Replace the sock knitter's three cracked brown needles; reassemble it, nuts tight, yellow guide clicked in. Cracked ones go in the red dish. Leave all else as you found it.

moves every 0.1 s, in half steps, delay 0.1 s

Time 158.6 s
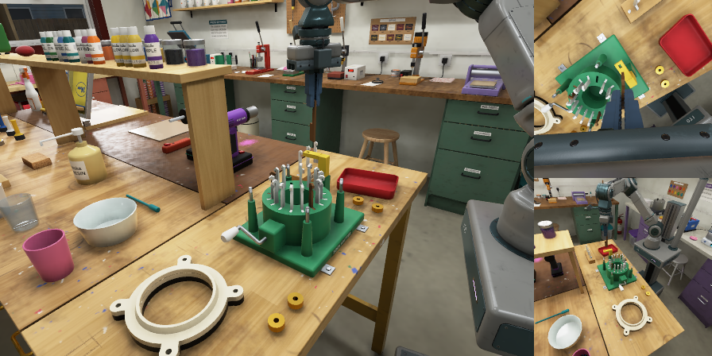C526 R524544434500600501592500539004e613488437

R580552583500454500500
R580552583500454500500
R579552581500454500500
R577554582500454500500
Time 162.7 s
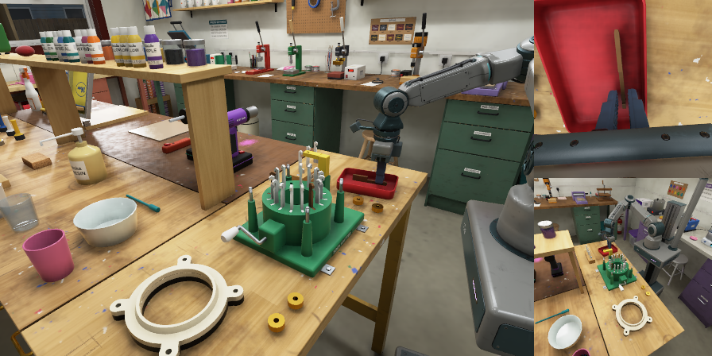C526 R579608460500600500546499589013e664525453

R486420502e491466489
R456416508500504500500e462462499
R425424513499508498503e431466513
R398442516499510498500e404476525
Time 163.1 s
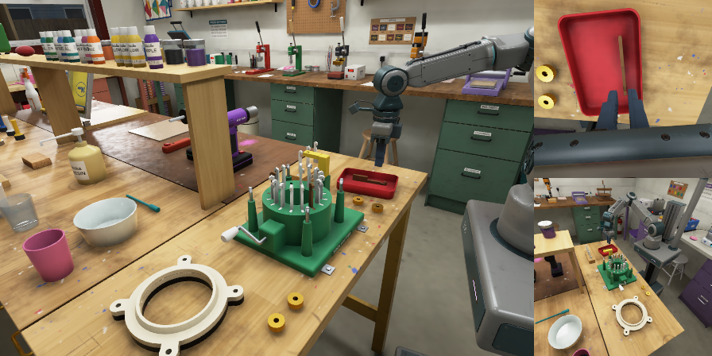C526 R575593461500600501547499588013e661518451

R385460517500510500500e391486526
R382470519500510500500e386494524
R382470519500512500503e385498517
R382470519500512500500e385502511
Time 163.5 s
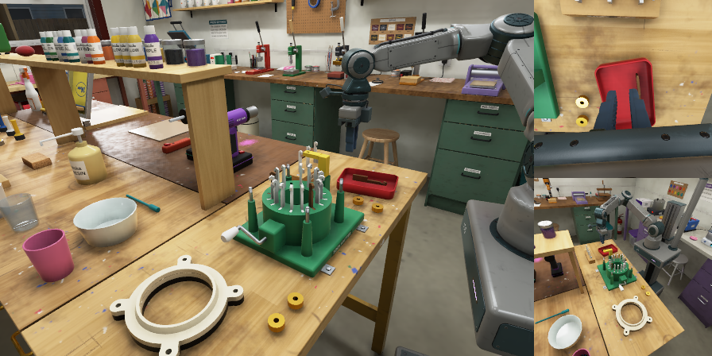C526 R556584464501600500552499585016e640515456

R384472518501512502500e386504504
R392482517501510502500e395510500
R407492517503508501500e407514497
R439514511
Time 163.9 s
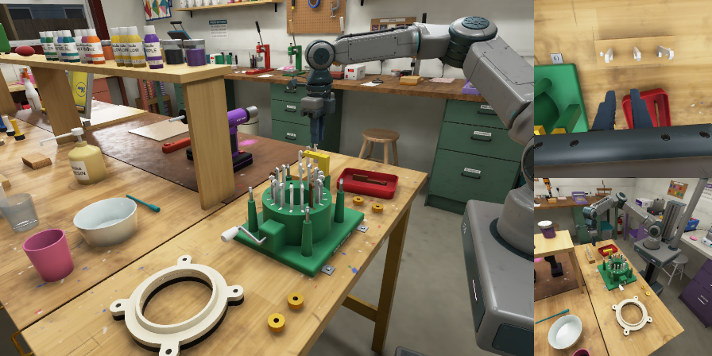C526 R530577468501600500560500580019e617516458

R470526507500502500500
R494524501500502500500
hold
hold
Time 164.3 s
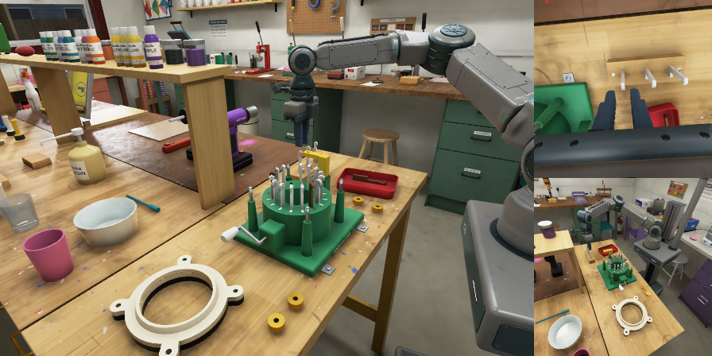C526 R522581470501600500562499579019e608519458

hold
hold
R500516500
R500532500
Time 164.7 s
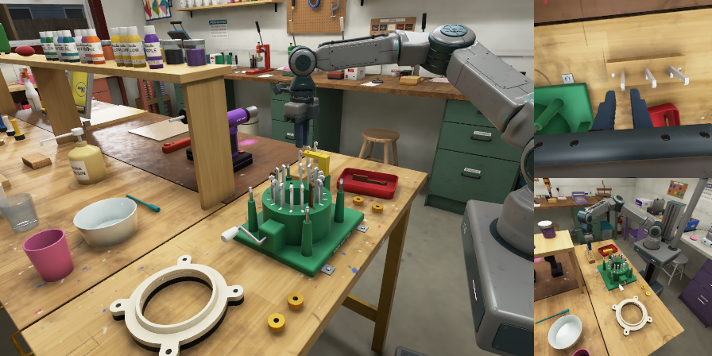C526 R522581469501600501562499579019e609519458

R501542502
R500536500
R499522498
hold
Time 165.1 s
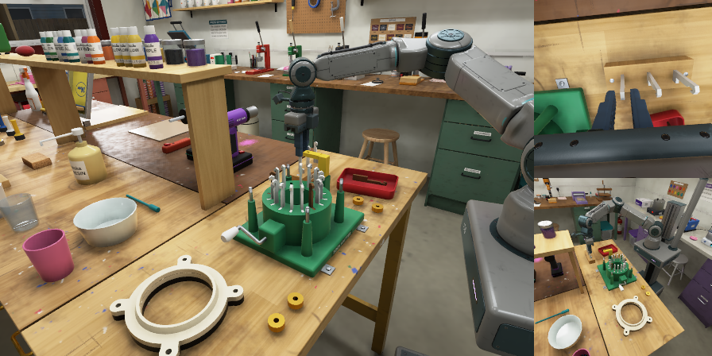C526 R522589469501600501562499579019e609522459

hold
R500500500500500500481
hold
hold
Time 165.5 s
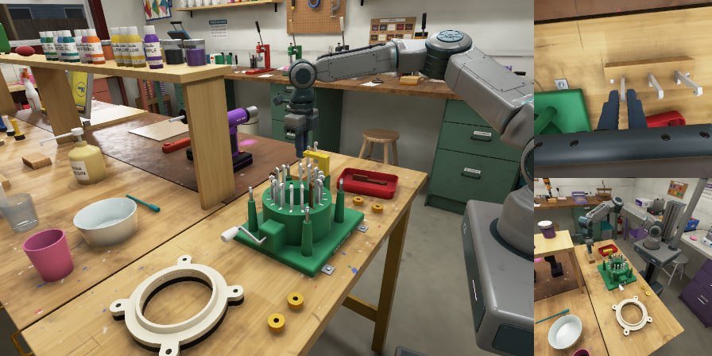C526 R522589469501600501562499579004e608522459

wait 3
R500480500
R501456502e505488496
R500426500
R500408500
